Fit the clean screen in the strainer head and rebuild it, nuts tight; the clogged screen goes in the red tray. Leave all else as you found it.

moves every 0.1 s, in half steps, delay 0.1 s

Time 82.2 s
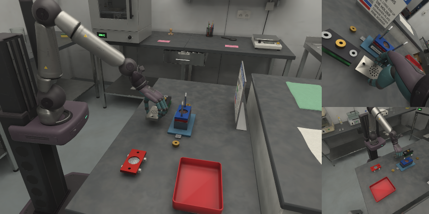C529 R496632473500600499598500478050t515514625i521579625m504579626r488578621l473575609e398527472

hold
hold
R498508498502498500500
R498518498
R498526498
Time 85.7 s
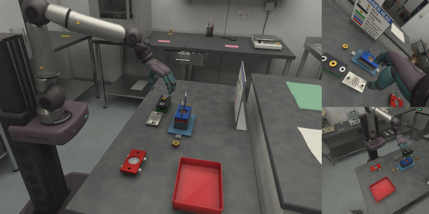C529 R505599471499600500598501479067t515506624i521587625m504588625r487588622l473590609e391526471

R612532468500502498500
R589566473
R556598482
R527608489
R506604497
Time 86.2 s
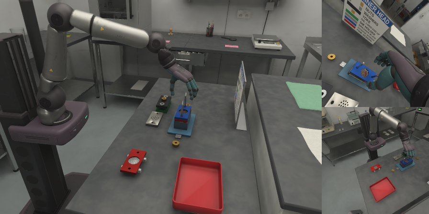C529 R526606465499600500598501478067t515506624i521587625m504588625r487588622l473590609e413531469

R500584498e530514497
R498564500e524510497
R498542498t500506500i500495500m500495500r500495500l500493501e516508498
R498526498e512504499
Rt500506500i500495500m500495500r500495500l499494500e506502501
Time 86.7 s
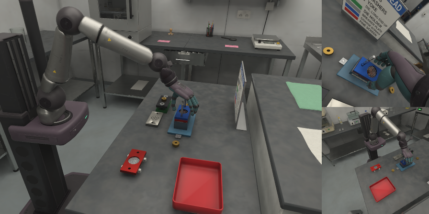C529 R527624465500600500598500478061t515509624i521585625m504585625r487586622l473586609e420534468

Rt500505500i500495500m500495500r500495500l499496500
R498500500i500495500m500495500r500495500l500496500
Rt500499500i499500500m500495500r500495500l500495500
Rt500505500i500497500m500499500r500495500l500497500
Rt501519498i500492499m500497499r500498500
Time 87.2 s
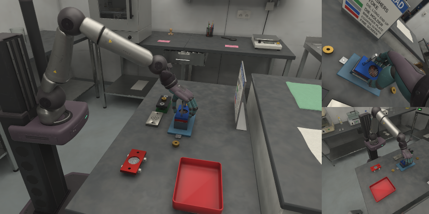C529 R527625465500600500598500478054t515511624i521581625m504579626r487579622l473578609e420534469

Rt502531494i500485498m500494498r500497500
Rt502533492i499484497m500492498r500496499
Rt502533492i499482497m500490498l500498500
hold
R498498498
hold
R498496498
R498480498
R498460498
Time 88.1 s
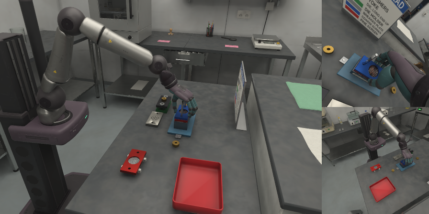C529 R527625465500600500598500478050t515514624i520580625m504579625r487579621l473576609e420534468

R498438498
R498424500
R498418500
R498416500
R498414500
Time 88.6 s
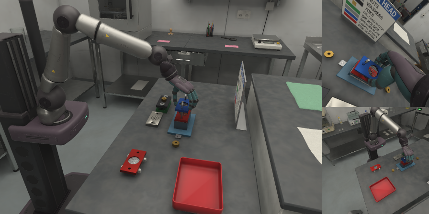C529 R527614465500600500598500478050t515514624i520579625m504579625r487579621l473576609e416532468

R494416499
R473426505
R447444510
R411466521
R386482528
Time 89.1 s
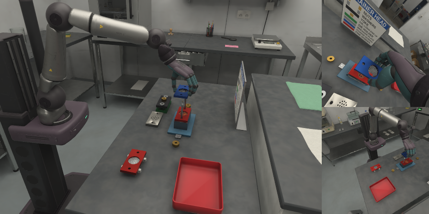C529 R522598466500600500598500478050t516514624i520580625m503579625r487579621l473576609e405528469

R370500533498498502500
R370516533
R395544525t500532492r501496500
R426572516
R459596508
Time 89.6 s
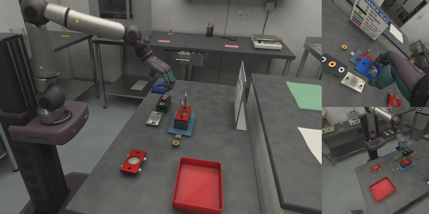C529 R499601472500600499598500479050t515514624i520580625m503579625r487579622l473576609e385525471

R481608504
R492612501
R496610500
R498592498
R498570500
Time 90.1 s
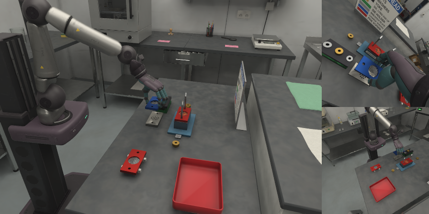C529 R495621473499600499598500479050t515514624i520580625m503579625r487579622l473576609e391526471

R498540500
hold
hold
hold
hold
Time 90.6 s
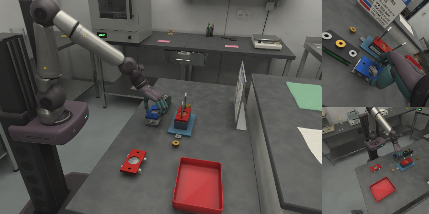C529 R495630473499600499598500479050t515514624i520580625m503579625r487579622l473576609e396527471

R498510500502500500500
R498522500
R498530500504500498500
R498528500
R498524500
R498518498t500525495i500486498m501493499r500496499
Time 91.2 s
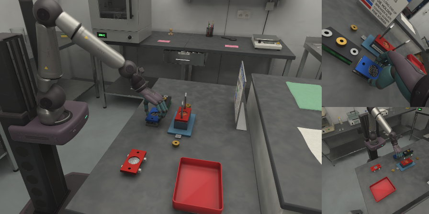C529 R495634473500600501598501479050t515514624i520580625m503579625r487579622l473576609e399527471

Rt500509499i500495500m500498500r500499500
Rt500499500i500501500m500501500r500501500l500501500
Rt500497500i500503500m500503500r500503500l500504500
Rt500496500i500505500m500505500r500505500l500506500
R498500500t500493500i500507500m500506500r500506500l500510500
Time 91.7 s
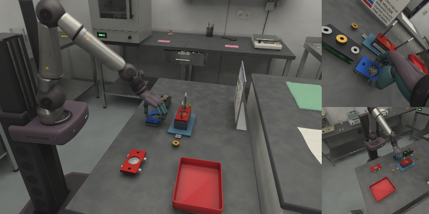C529 R496636473500600501598500479055t515512624i521582625m504581626r487580622l473577609e401527472

R498500500t500496500i500503500m500503500r500504500l500508500
Rt500499500
Ri500498500
hold
Rt500501500
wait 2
R498480498t500498500i500503500m500502500r500502500l500502500
R498458498
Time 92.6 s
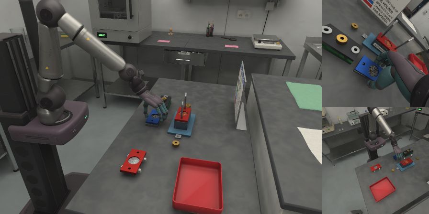C529 R495637473500600501598500479063t515508624i521585626m504586626r487586622l473588609e401527472

R498426498l500502500
R498400500
R498380500
R500370500
R515370495
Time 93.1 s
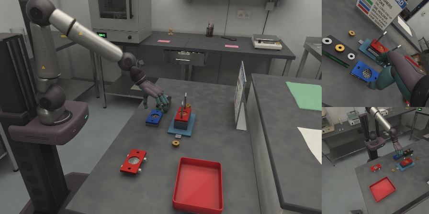C529 R496620473500600501598500478067t515506624i521588626m504588626r487588622l473589609e389526471

R535376492498498502500
R566400483496498502500
R593428476494500501500
R614462470492502501500
R622492469492502501500
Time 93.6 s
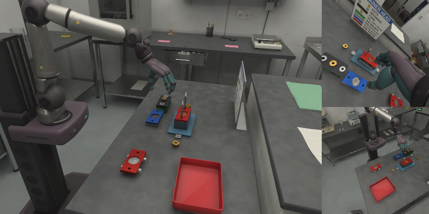C529 R507599471499600499598500479067t515506624i521588626m504588626r487588622l473589609e396526470

R612532472492500501500
R591568475494500499500
R558600482
R527616489
R509612495
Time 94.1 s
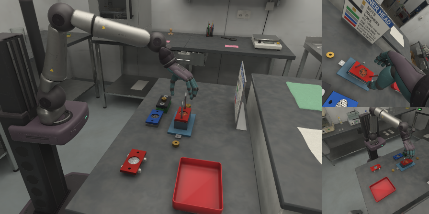C529 R526609466498600494598500479067t515506624i521588626m504588626r487588622l473589609e416532469

R500596498
R498574500
R496554500t500505500i500496500m500495500r500495500l499497500
R496532498l499497500
R498518498t500505500i500496500m500495500r500495500l500499499
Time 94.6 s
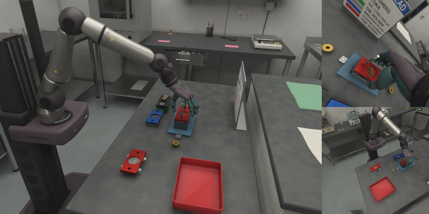C529 R527626465499600494598500479062t515509624i521586626m504585626r487585622l473585610e421534470

Rt500504500i500495500m500495500r500495500e505504494
Rt500504500m500495500r500495500l499503498
Rt500499500i500495500m500495500r500495500l499503498
Ri500495500m501500500r500495500l499508498
Rt500508499i500497499m500498499
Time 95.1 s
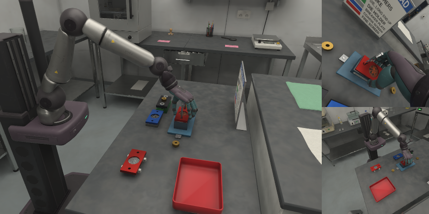C529 R527628465499600494598500479054t515511625i521581626m504580626r487579622l474582611e421535469

Rt501524497i500491499m500495499r500498499l499506498
Rt503537492i500484498m500491498r500496499l500501500
Rt503538490i500482497m501490497r501495499l500498500
Rt503538489i500479496m501487497
hold
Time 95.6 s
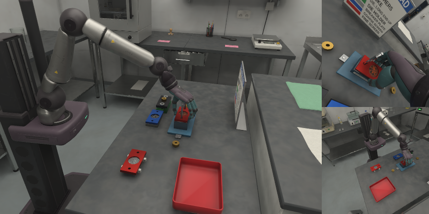C529 R527628465499600494598500479050t515514624i521579625m504579625r487578622l473588609e421535469

Rm500487497l500498500
hold
R498488500
R498470500l500498500
R498446500
R498426500
R498414500l500498500
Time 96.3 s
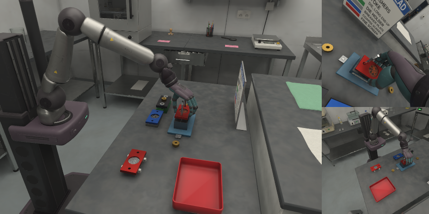C529 R527623465499600494598500479050t516514624i521579625m504579625r488578622l473584609e420534469

R498412500
R498410500
R498410500
R499418488t502537489l500499500
R499430470
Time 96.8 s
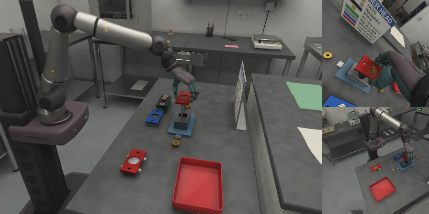C529 R527606465499600494598500479050t516514624i521579625m504579625r488578622l473582609e414532468

R501454438500498500500
R504480404
R505502376500496500500t501537489l500498500
R507514360500496500500
R506518352500496500500
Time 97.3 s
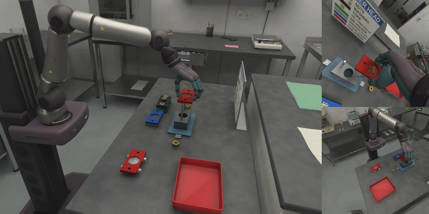C529 R528599450499600494598500480050t516514624i521579625m504579625r488578622l473580609e414532464

R506516350500496500500
R504518350500496500500l500498500
R504518350500496500500
R506518350498496500500
R506518352498496498500
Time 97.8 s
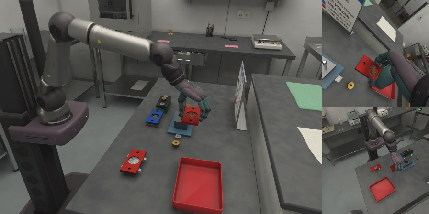C529 R530604416498600494599501483050t516514624i521579625m504579625r488578622l473578609e420537449

R506518350498496498500l500498500
R506520352500496500500
R505524356500496500500
R504534366500496500500
R504550390l500498500
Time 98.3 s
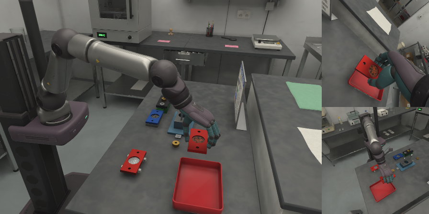C529 R532609386499600494599501486050t516514624i521579625m504579625r488578622l472576609e427549432

R501572418
R499582450
R499576474e506532466
R499556492498498498500e502518478
R498530498
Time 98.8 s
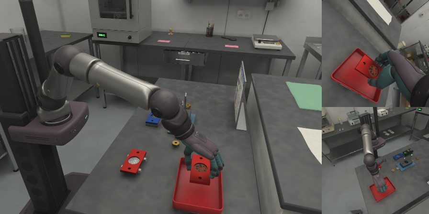C529 R532624375499600494599500487050t516514624i521579625m504579625r488578622l472574609e430557423

hold
R500500502500500500500
hold
hold
hold
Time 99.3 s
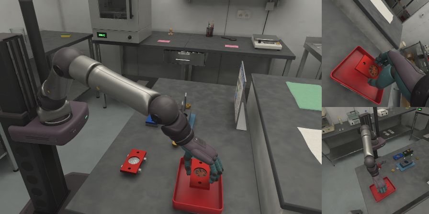C529 R532625375499600493599500488050t516514624i521579625m504579625r488578622l472574609e430558423

hold
hold
R498498504t500537489
hold
R498496504
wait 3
R496510504502502500500
R491526505502504500500
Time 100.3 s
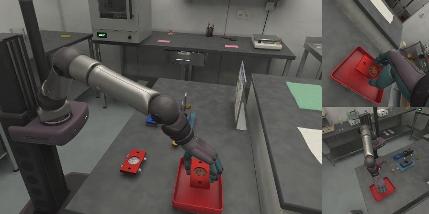C529 R532625375499600493599500488050t515514624i521579625m504579625r488578622l472574609e430557423

R491544505
R492552503502504498500
R496550502
R496542502
R498532502500500500500
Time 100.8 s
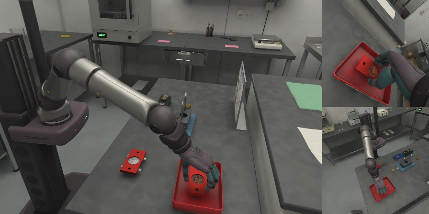C529 R531635376499600495599500485050t515514624i521579625m504579625r488578622l472574609e430559422

R498522502t500529493i499484497m501490498r500496499
R498512500t500510499i500495500m500497500r500499500
Rt500499500i500501500m500501500r500501500l500501500
Rt500497500i500503500m500503500r500503500l500504500
Rt500496500i500505500m500505500r500505500l500506500
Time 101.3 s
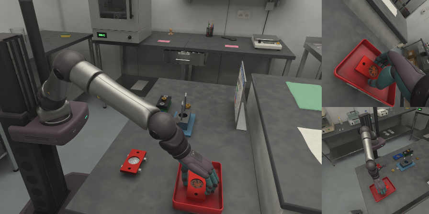C529 R531638376499600495599500485055t515511624i521581625m504581626r488580622l472575609e430560421

Rt500493500i500509500m500508500r500507500l501510500
Rt500496500i500509500m500503500r500504500
Rt500499500
Ri500503500l500503500
Rt500502500i500500499
Rt500501500i500498500
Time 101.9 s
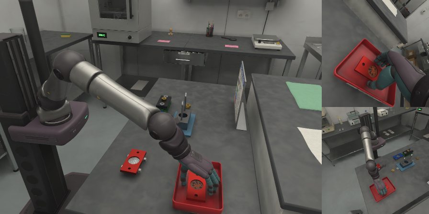C529 R531638376499600495599500485065t515508624i521590625m504586625r488586622l473587609e430560421

Ri500496500
Ri500495501
Ri500496500
hold
R498488502t500498500i500501500m500502500r500503500l500502500
R498470502
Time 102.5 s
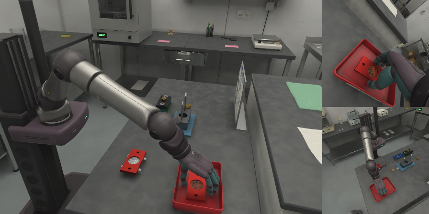C529 R531638376499600495599500485063t515508624i521586625m504586626r488586622l473588609e430560421

R498438502i500502500r500502500l500502500
R493406505
R470400515
R434418531500502500500
R401448546500504500500
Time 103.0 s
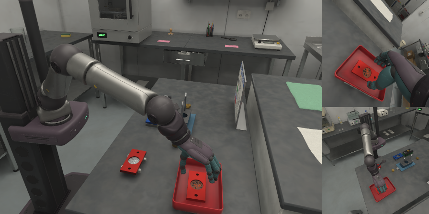C529 R529624377499600495599500485066t515506624i521588625m504587625r488588622l473588609e428555424

R379472558
R371488563500504500500
R367496562500506502500
R367500562
R367500562500506502500
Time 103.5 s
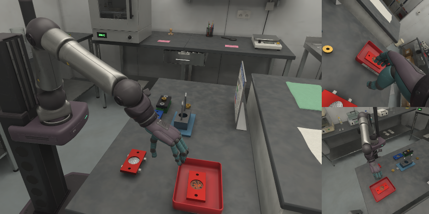C529 R502619389499600494598500482066t515506624i521588625m504587625r488588622l473588609e405536438

R373510561
R382524556500504500500
R407538543
R441546526500502502500
R470540513
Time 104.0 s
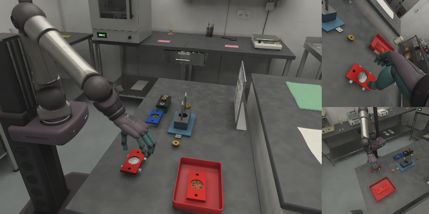C529 R481623399499600494598499479066t515506624i521588625m504587625r488588622l473588609e392529449

R489526505
hold
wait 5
R500500500
hold
hold
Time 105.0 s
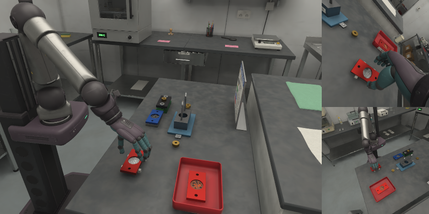C529 R479628400498600494598500479067t515506624i521588625m504587625r488588622l473588609e392529449

hold
R496518502
R496538502500502500500
R496550502
R498546502t500505500i500495500m500495500r500495500l500498500
R498532502
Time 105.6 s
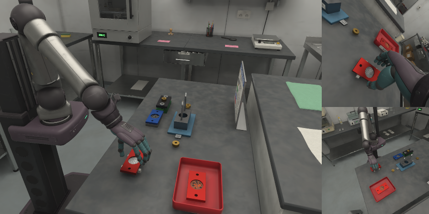C529 R479633400498600494598500478066t515506624i521588625m504587626r488588622l473588609e393530445

R498520502t500505500i500495500m500495500r500495500
Rt500504500i500495500m500495500r500495500l499502499
Rt500504500i500495500m500495500r500495500l499503498
Rt500499500i500495500m500495500r500495500l499503498
Rt500507500i500497500m500498500r500495500l499508498
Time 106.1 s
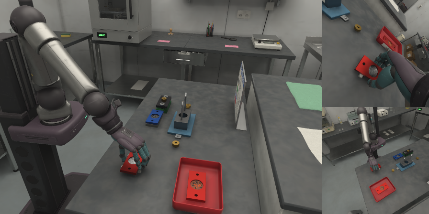C529 R479637400498600494598500478054t515512624i521581625m504580626r488580622l474583611e394531444

Rt501522497i500491499m500496499l499507498
Rt503536492i500485498m500493498r500496499l499505499
Rt503538490i499482496m500491497r500495499
Rt502539489i499479496m500488497l500499500
Rt502538489
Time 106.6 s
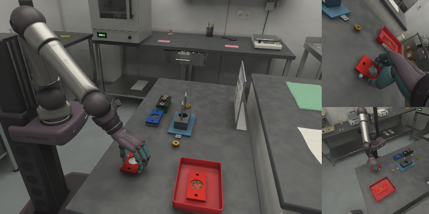C529 R479637400498600494598500478050t516514624i521580625m504579625r487578622l473589609e394531444

Rr501494499
Rt501537489
hold
R498488500
R498468500
R500436500
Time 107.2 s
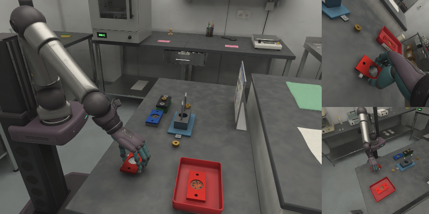C529 R479636400498600494598501478050t516514624i520580625m504579625r488578622l473585610e394531444

R500402502
R503376508
R512362519
R526372541
R545392567t500537489
